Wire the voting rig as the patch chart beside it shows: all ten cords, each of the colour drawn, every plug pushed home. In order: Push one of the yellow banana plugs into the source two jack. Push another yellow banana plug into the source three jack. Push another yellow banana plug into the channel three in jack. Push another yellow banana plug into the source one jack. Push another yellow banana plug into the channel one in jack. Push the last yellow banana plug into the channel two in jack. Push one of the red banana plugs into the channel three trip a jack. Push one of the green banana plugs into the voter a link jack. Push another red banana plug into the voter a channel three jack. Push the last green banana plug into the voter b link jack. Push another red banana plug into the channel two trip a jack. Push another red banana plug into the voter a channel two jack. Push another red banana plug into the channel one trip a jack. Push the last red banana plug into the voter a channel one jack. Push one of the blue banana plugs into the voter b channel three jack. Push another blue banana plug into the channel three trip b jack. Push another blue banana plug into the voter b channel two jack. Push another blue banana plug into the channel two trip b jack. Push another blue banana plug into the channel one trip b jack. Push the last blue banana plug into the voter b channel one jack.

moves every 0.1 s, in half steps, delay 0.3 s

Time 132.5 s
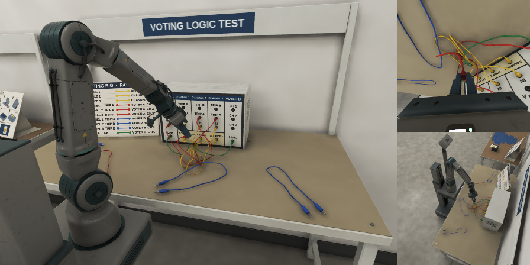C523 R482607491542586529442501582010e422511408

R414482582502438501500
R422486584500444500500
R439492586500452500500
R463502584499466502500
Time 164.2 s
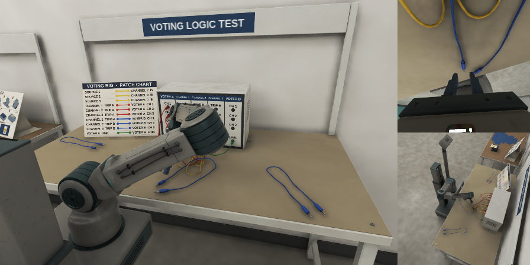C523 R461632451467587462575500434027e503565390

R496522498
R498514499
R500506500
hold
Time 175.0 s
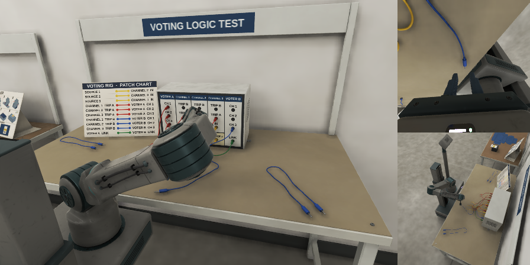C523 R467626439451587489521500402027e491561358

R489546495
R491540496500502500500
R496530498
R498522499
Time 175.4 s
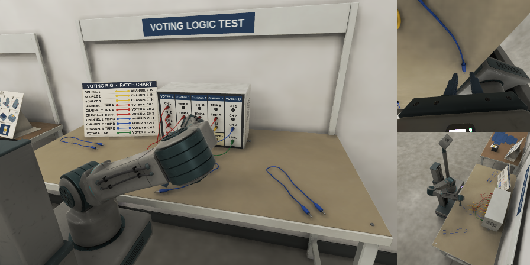C523 R464635437451587489522500402027e493564358

R500514500
hold
hold
R500506500500500500473
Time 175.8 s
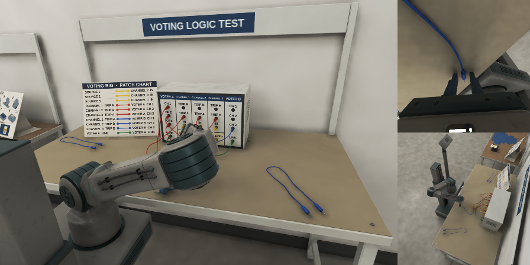C523 R463641437451586490521500402027e494566358

hold
hold
hold
R498502499
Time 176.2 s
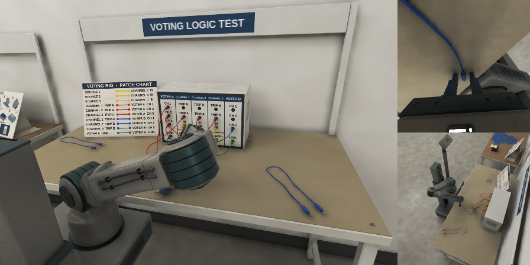C523 R464641437451586489521500402011e494566359

R500480500
R503454504500502500500
R513428513500512500500
R524418528500526500500
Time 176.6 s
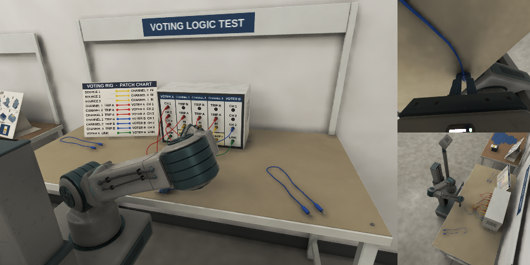C523 R464640437451586489521500402010e494566358

R537424547500542500500
R546436561500556500500
R550444570499562502500
R551448568499564502500
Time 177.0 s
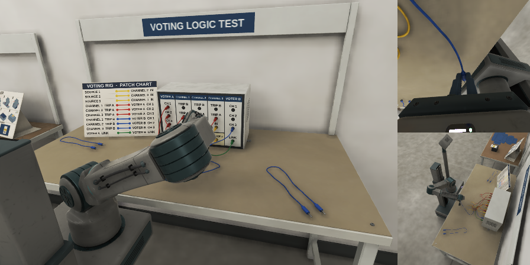C523 R468625442450587498505500400010e489558357

R551452568500564500500
R551454568500566500500
R551456568500566500500
R551458568500564500500
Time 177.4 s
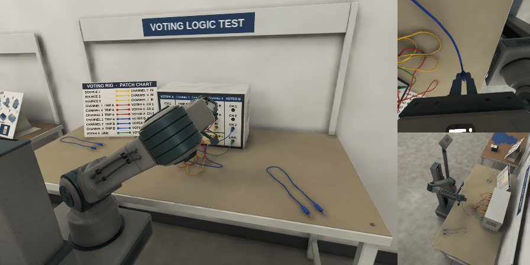C523 R478614456453587518462499408010e484550360

R551460568501564498500
R551460568501564498500
R551462568501564498500
R552464566500564500500
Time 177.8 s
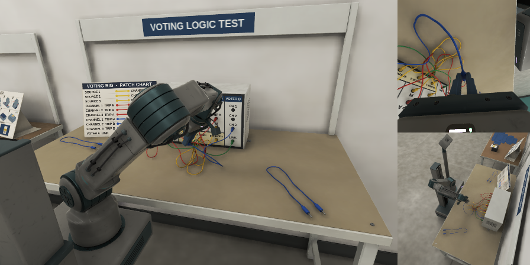C523 R488606469466587537426499433010e479541366

R552466566502564501500
R552466566501564498500
R552468566501564498500
R553470569500564500500
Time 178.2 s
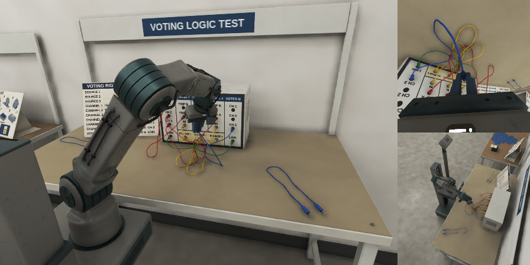C523 R498598483485587548404499472010e471530376

R550478574500556500500
R546486579500546500500
R536498576499528497500
R528508565499514497500
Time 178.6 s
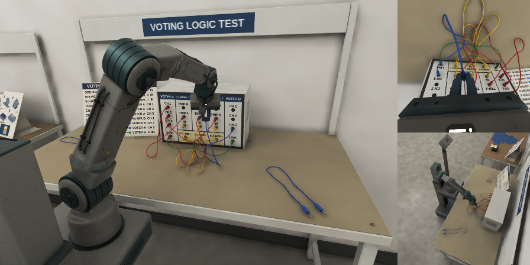C523 R508592497506586550401499514010e463522392

R516512544
R508508524500500500500
R500504509
R501502503
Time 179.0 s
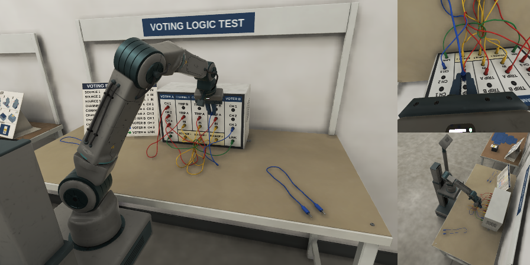C523 R514593510514586548404500527010e466524405

hold
hold
R500500500
hold
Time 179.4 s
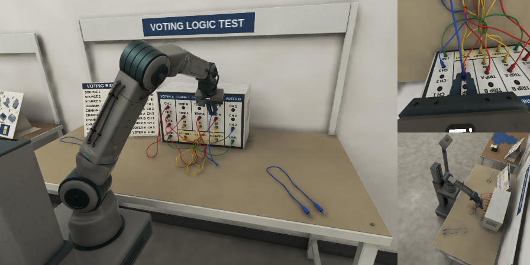C523 R514593511514586548404500527010e467525406

hold
R504500511
R506498523503502499500
R507498530
R508498529
R506500523
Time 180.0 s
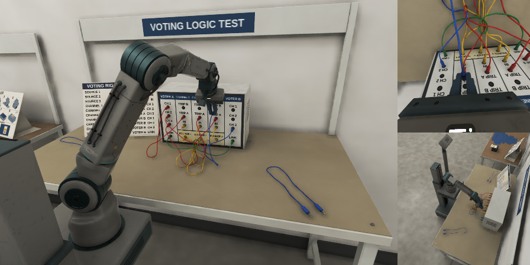C523 R515593513514586549404500527010e469526407

R507502521
R505502521
R505500521
R506500523
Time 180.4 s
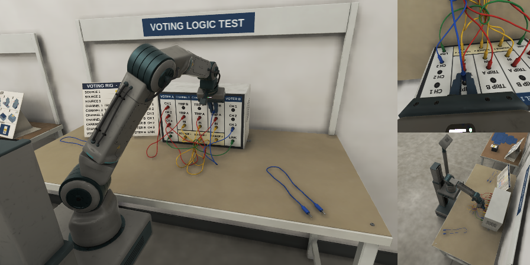C523 R516593518514586549404500528010e471528411

R506500528
R507500526
R507500526
hold
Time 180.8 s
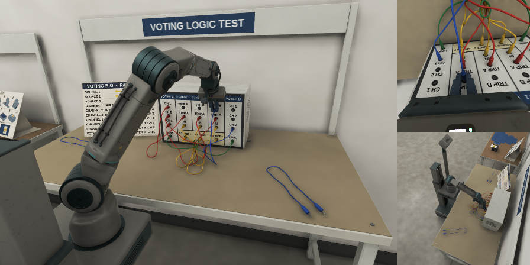C523 R517593522514586548404500528010e473530414

hold
R502500510
R499500502
R498500499e490490493
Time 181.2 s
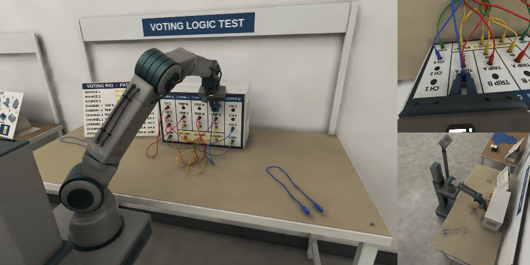C523 R517593523514587548404500528010e474531416

R499500497
hold
hold
R498500499500500500516
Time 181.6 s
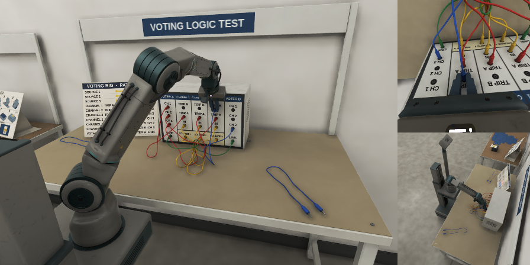C523 R517593523515586549404500528010e472529415

hold
hold
hold
R500498496
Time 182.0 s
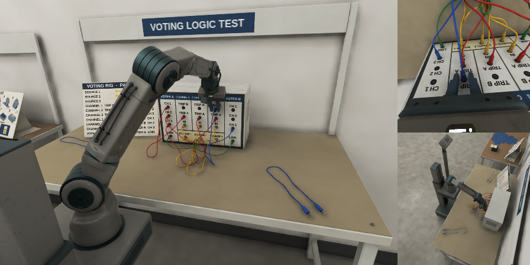C523 R517593523515586549404500528026e472529415

R496482480
R490466462500502500500
R494458435500512500500
R508464417500526500500
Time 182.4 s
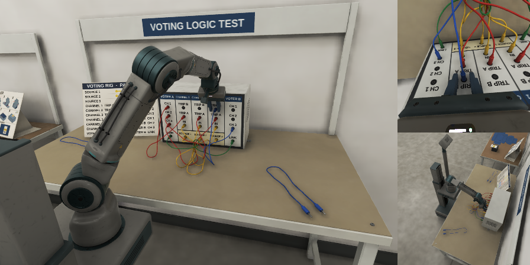C523 R517592521515586549404500528026e471529414

R528484409500542500500
R544506408499556502500
R553520410499562502500
R557524412499564502500e469486496
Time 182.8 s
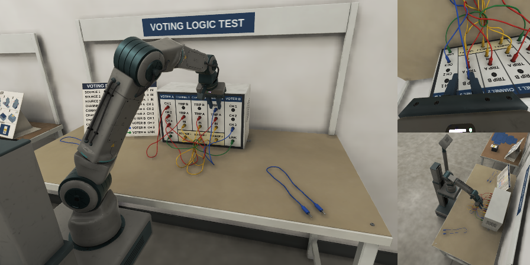C523 R519585506523586546410501543026e461521404

R556524414497564501500e489494490
R558526415497564501500e504502487
R556526414498564499500e513506487
R554526413500566500500e518508491
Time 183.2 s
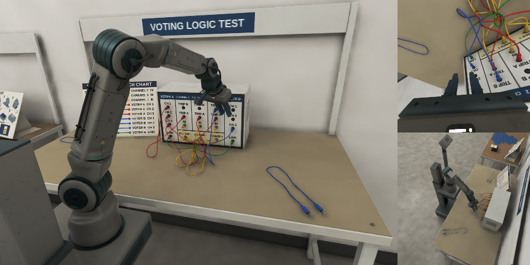C523 R530590489539586532437500577026e454518403

R555526416500566500500e527512491
R555530416499564502500e539518488
R555530416499564502500e550526485
R554530413500566500500e555530485
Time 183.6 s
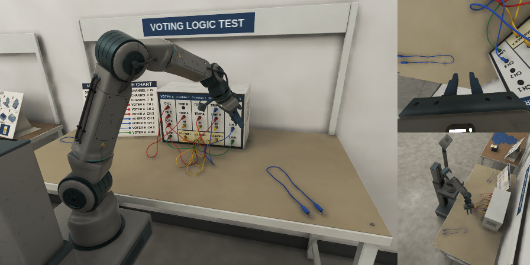C523 R541595472550586512476500597026e457519401

R554532413498566499500e555534487
R553534415498564499500e561538486
R553534415499564502500e566546484
R553534415499564502500e566552484
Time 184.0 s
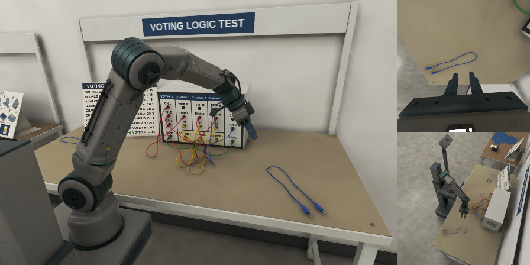C523 R552601455550586490521500598026e468525398

R554536413500564500500e567560482
R553538415498564499500e564562487
R552538414500564500500e564568487
R553538417500564500500e562570493
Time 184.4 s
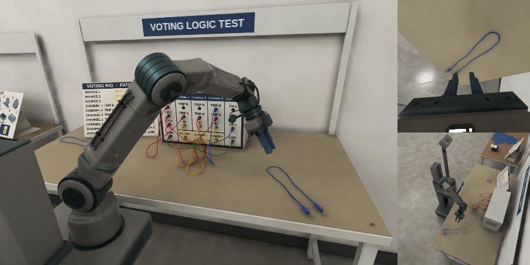C523 R563608438540587469561500579026e481535394

R552540414500562500500e563578491
R551542416498558499500e555576496
R541548427500546500500e546572492
R529548441500532500500e536562486
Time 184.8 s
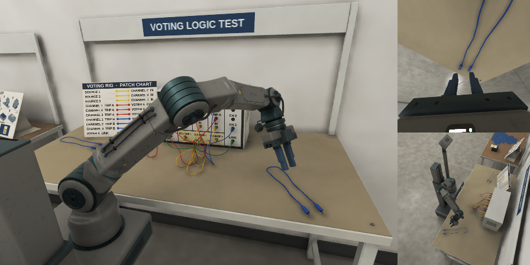C523 R574615421523587456589500545026e494549392

R516536463500516500500e521542484
R507520481
R500508496
hold
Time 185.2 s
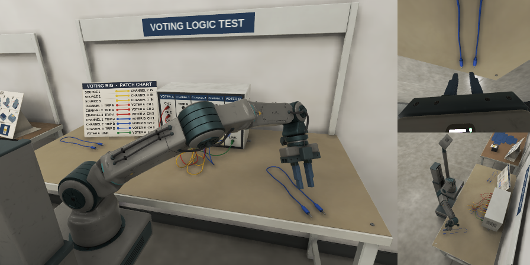C523 R581625408510587451598500522026e501562390

hold
hold
hold
hold
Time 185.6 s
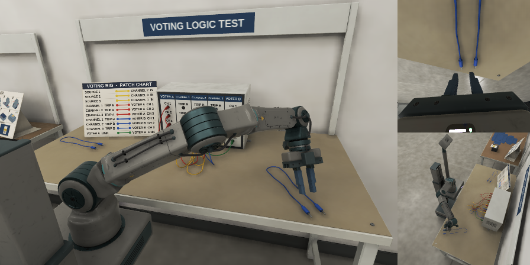C523 R581626408511587451598500522026e501562389

R498516495
R496532489500502500500
R495546482500504500500
R495548482500504500500
R496544485
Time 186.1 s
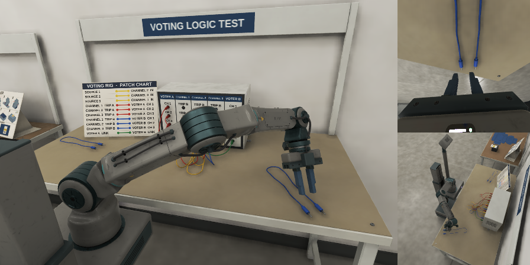C523 R581629407511587451598500522026e502563388

R496540489500502500500
R498532495
R499524497
R500512500
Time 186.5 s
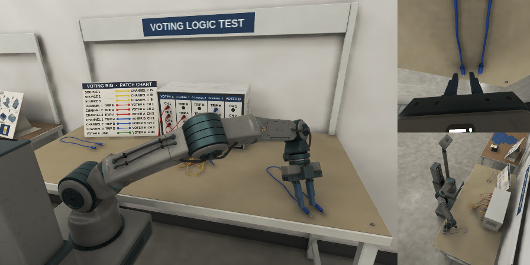C523 R580637404510587451598500520026e503566386

R500508500
hold
hold
R500510500500500500474
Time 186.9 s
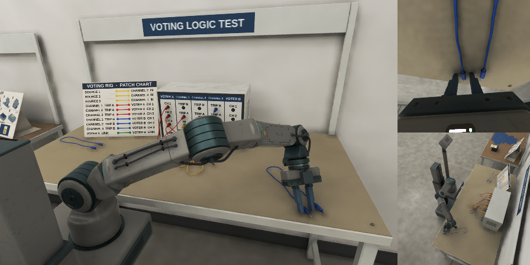C523 R580640404510587451598500519026e503567386

hold
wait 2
R502496501
R501472503
R496444512500492500500
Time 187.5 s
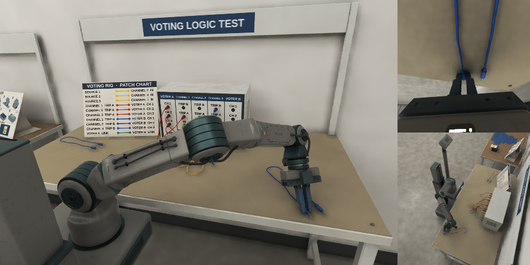C523 R580640404510586451598500519010e503567386

R487422527500480500500
R477428547500466500500
R470444561500452500500
R463462569500442500500
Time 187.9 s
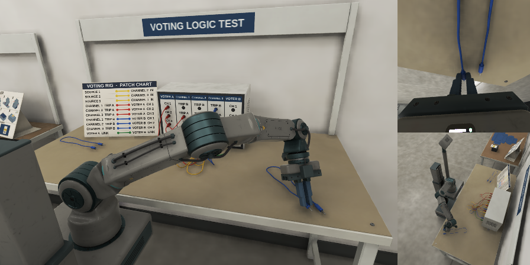C523 R579631406513586451597500525010e501562386

R460470572500438500500
R461472574500436500500
R461472574502436501500
R462472573502438501500
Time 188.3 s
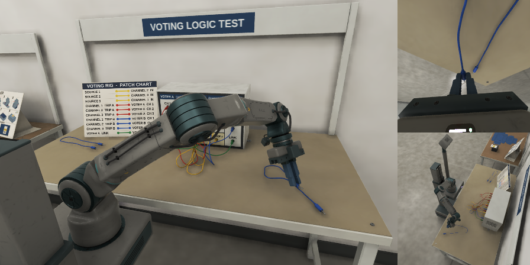C523 R572622419530586459581500559010e493551383

R462474573502438501500
R461476574500438500500
R462476573500438500500
R461476574500438500500
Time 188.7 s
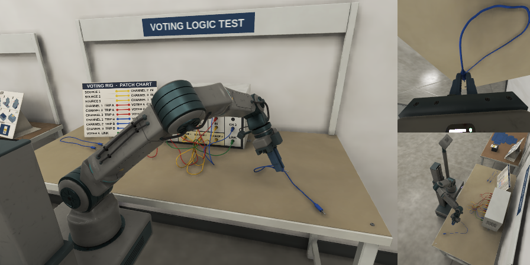C523 R564616434544586476548500587010e487544380

R462478573502438501500
R461478574502436501500
R462480573502436501500
R461480574500438500500
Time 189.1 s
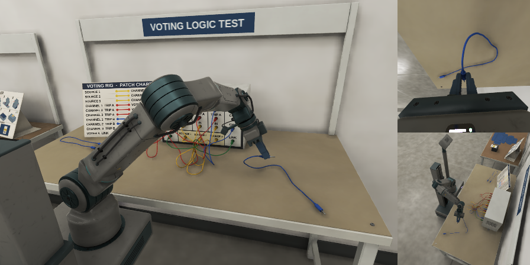C523 R556612448550586496507501600010e484541377

R461482574500438500500
R460482576500438500500e524532487
R459484573502436501500
R459484573502436501500
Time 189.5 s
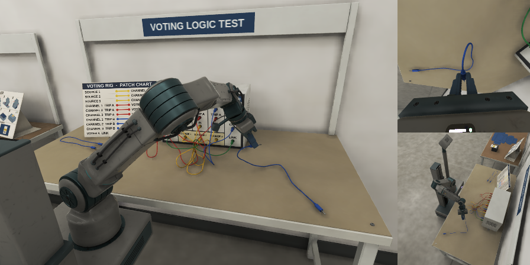C523 R548608463547587517464501593010e485543374

R459484573503438499500
R458484575503438499500
R460486576502438501500
R465490579500440500500
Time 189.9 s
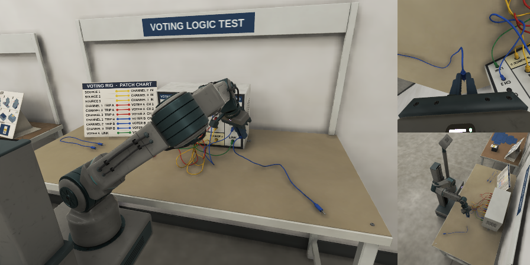C523 R540605478535587536428500570010e491551373

R473494585500448500500e545550558
R488502583500462500500
R503508575500480500500
R510512556
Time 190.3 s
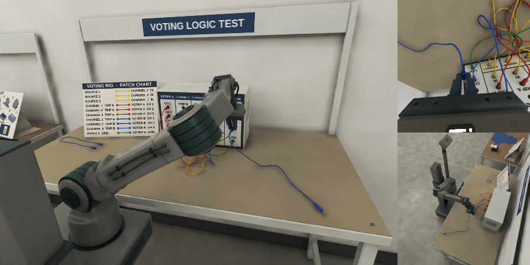C523 R532602493518587547407500536010e499560381

R507506535
R506504514
R503500504
R501500503
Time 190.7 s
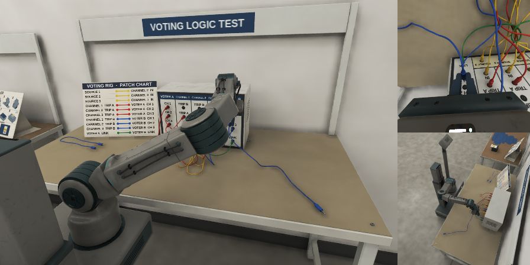C523 R533604506513587548404500527010e503564393

R499500502
hold
hold
R504498511
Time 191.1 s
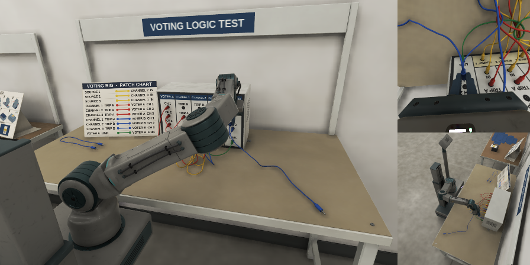C523 R533604506514587548404500527010e503564394

R508496524
R510498534
R509500531
R507500526
R507500521
